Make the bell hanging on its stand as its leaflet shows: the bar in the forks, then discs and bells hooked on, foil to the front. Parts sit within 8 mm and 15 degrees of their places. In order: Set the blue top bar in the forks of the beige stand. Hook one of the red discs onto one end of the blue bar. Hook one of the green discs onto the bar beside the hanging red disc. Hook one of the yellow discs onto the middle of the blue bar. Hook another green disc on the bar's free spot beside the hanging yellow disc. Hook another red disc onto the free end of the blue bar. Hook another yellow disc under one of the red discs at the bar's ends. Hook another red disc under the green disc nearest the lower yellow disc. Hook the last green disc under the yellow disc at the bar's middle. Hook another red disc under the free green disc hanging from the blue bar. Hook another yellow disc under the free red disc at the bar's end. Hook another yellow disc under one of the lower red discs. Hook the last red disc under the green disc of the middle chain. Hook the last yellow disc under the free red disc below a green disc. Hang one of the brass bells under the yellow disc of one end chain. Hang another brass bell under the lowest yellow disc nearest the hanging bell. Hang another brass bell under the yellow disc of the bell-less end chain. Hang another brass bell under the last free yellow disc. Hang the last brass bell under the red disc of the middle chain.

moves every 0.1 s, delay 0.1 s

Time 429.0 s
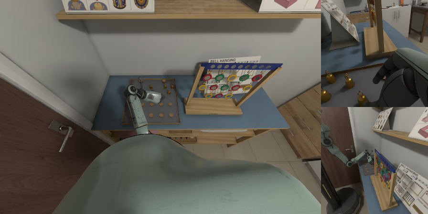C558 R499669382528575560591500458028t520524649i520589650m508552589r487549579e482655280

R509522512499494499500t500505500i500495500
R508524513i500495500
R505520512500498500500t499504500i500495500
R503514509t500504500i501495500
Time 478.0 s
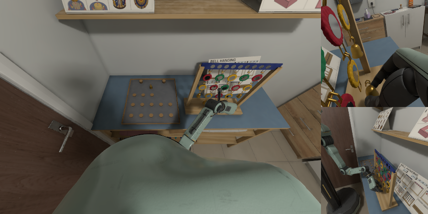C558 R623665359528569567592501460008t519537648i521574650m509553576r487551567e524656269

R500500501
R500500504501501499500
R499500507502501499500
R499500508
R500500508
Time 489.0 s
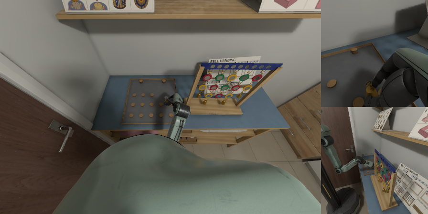C558 R517664360448578536563506577009t520536648i522573650m508554576r487552568e500664246

R535500472498518499500
R536499475498518499500
R536500479498518499500
R537500483499518499500
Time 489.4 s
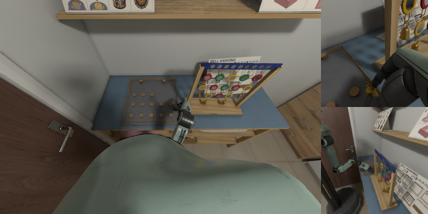C558 R533664349460579547582507557009t520536648i522573650m508555576r487552568e497665238

R540500487500518498500
R543500491500518498500
R545500495500519498500
R548501500500519498500
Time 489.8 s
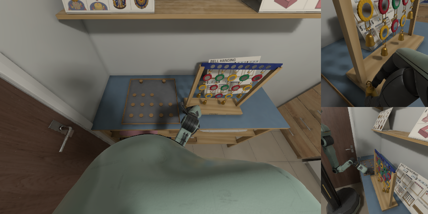C558 R552663345476579557595506532009t520536648i522573650m508555576r487552568e497665239

R550503504501518497500
R551504508501517497500
R550504511501516498500
R550503514501516498500
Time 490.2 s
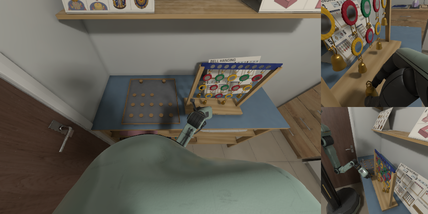C558 R575664348493578562600503507009t520536648i522573650m508554576r487552568e503664247

R549504515501516498500
R547503516501516498500
R543502515501515498500
R536501514501513498500
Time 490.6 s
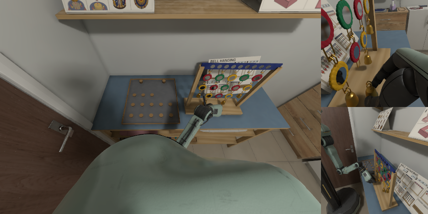C558 R596665354509577564599501484009t520536648i522573650m508554576r487552568e512662258

R528501512502511499500t503510498
R519500511502508499500
R511500509501505499500
R505500505
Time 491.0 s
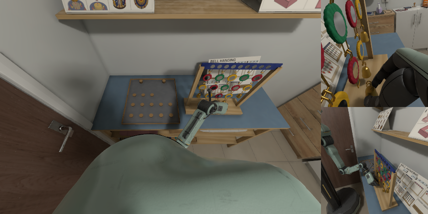C558 R605665359518575564596501473009t521536648i522573650m508554576r487552568e517659265

hold
hold
hold
R499499504499501499500
R499499508t500510497i501491497
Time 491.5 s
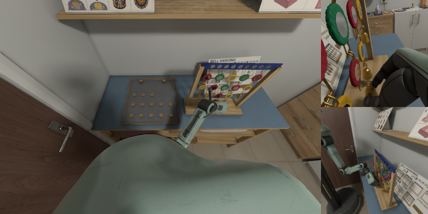C558 R605665359519575564596500472009t521536648i522573650m508554576r487552568e517659266

R499500510499500499500
R500500508
R500501505
R500502503
